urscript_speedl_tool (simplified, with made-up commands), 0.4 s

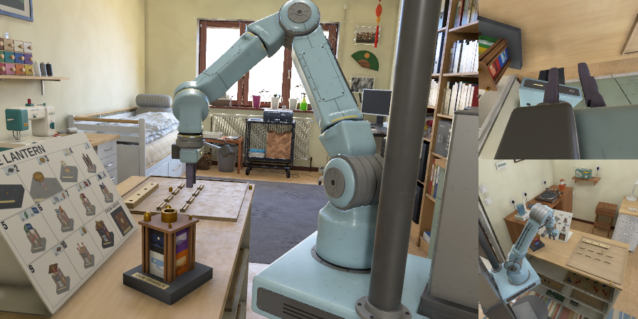R -111 246 930, 1 100 0, 6 0 100, 28. Base. Camera 413, 1 19 98, 100 -4 0

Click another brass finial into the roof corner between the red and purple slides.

speedl(in_tool([-0.057, 0.232, 0.044, 0.00, 0.00, 0.00]), a=5)
rq_move(156)
set_base([0.000, 0.000, 0.000])
